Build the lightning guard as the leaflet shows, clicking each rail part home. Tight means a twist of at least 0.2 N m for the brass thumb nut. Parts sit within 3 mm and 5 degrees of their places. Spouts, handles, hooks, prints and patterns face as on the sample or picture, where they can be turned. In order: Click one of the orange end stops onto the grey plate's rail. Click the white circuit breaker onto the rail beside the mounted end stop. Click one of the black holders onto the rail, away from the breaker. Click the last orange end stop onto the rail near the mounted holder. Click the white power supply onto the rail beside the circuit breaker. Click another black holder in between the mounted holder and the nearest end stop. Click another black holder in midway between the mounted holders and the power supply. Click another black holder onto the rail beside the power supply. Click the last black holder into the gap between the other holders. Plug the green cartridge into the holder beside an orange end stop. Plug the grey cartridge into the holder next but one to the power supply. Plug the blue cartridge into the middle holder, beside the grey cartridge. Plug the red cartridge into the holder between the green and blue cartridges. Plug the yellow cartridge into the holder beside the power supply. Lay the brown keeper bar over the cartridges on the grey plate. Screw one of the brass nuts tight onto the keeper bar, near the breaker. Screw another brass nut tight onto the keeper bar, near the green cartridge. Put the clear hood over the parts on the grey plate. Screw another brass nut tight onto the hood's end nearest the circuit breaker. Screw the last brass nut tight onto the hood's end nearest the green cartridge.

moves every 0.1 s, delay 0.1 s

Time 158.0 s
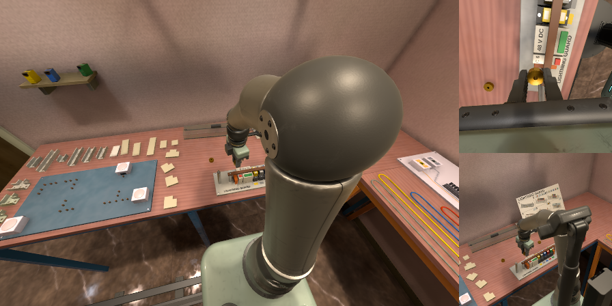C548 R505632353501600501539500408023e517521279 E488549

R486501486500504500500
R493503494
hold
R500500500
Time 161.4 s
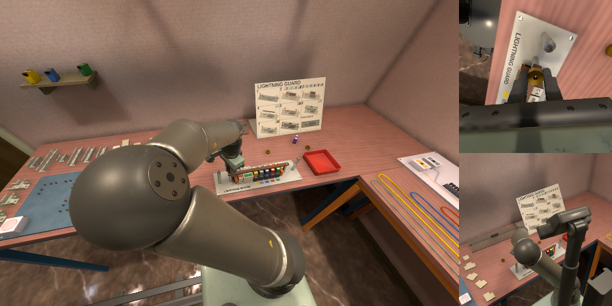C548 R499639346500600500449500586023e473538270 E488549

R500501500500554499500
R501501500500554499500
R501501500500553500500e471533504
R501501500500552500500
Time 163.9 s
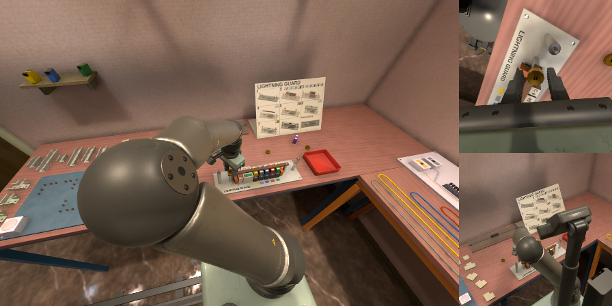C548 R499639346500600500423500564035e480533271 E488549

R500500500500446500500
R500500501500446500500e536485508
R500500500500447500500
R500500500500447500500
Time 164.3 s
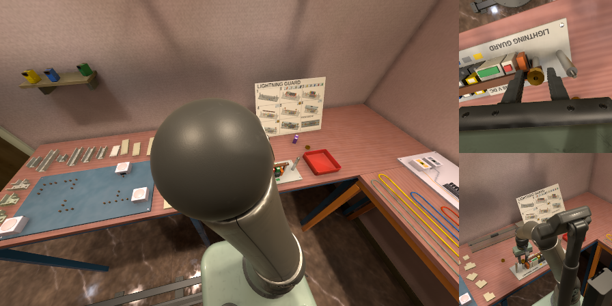C548 R499639346500600500400500498035e496525274 E488549

R501500500500447500500e526493507
R500500500500447500500
R499500499500447500500
R500500500500447500500
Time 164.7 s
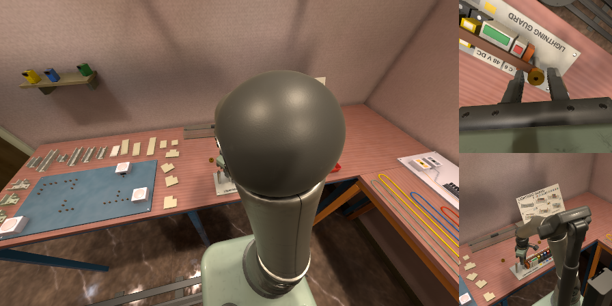C548 R499639346500600500433500426035e509522277 E488549

R500500500500446500500e507499503
R500500500500446500500
R500500500500446500500
R501500500500447500500
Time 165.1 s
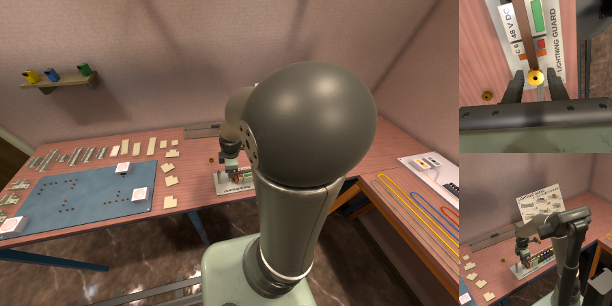C548 R499639345500600500509500400035e514521278 E488549

R500500500500447500500
R500500500499448500500
R500500500500459500500
R500500500500473500500
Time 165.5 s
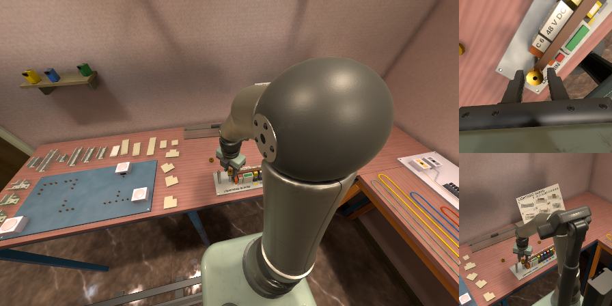C548 R499639346500600500584500445035e516521280 E488549

R500500500500486500500
hold
R500500500
R500500500500501500465
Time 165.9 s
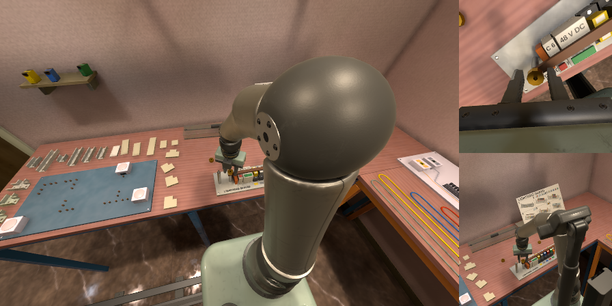C548 R499639346500600500595500469035e517521280 E488549

R500500500
hold
hold
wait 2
R500500500500511500500
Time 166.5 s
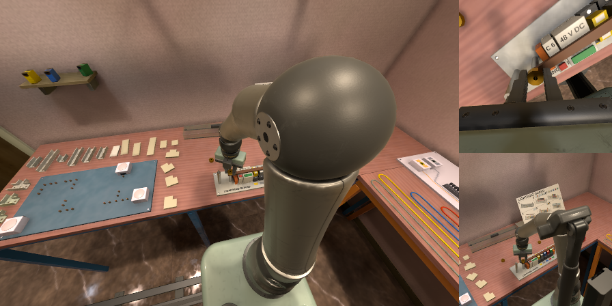C548 R499639346500600500595500468023e517521280 E488549

R500500500500525500500e496501498
R500500500500539500500
R500500500500548500500
R500500500500552500500
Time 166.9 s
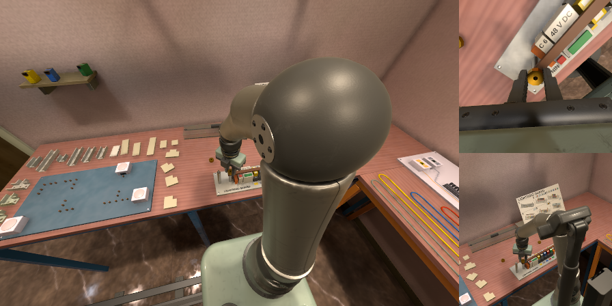C548 R499639346500600500578500438023e516521279 E488549

R500500500500554500500e493500498
R500500500500554500500
R500500500500554500500
R500500500500554500500e490502496
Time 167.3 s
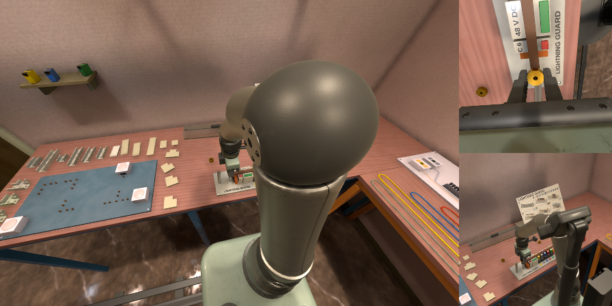C548 R499639346500600500509500400023e513521279 E488549

R500500500500554500500
R500500500500554500500e484503495
R500500500500554500500
R500500500500554499500e476505494
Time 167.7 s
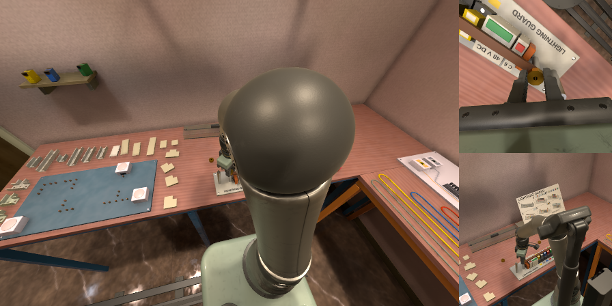C548 R499639346500600500441500419023e508522277 E488549

R500500500500554500500e470508493
R500499500500553500500
R500499500500553499500
R501499500500554500500e461517492
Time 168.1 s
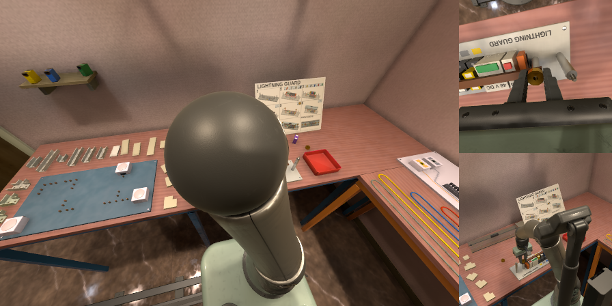C548 R499639345500600500401500488023e496526274 E488549

R500499500500554500500
R501499500500553499500
R501499500500553499500
R501499500500554499500
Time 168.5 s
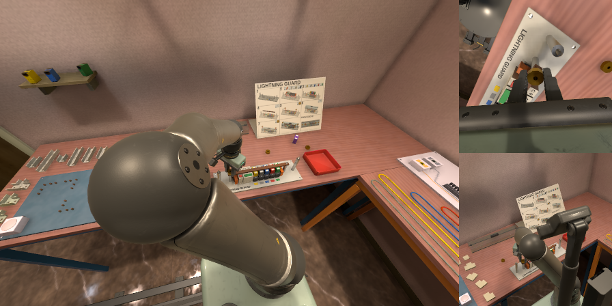C548 R499639345500600500431500572023e479534270 E488549

R501499500500554499500
R501499500500553499500e464531500
R501499500499553500500
R501499500499554500500
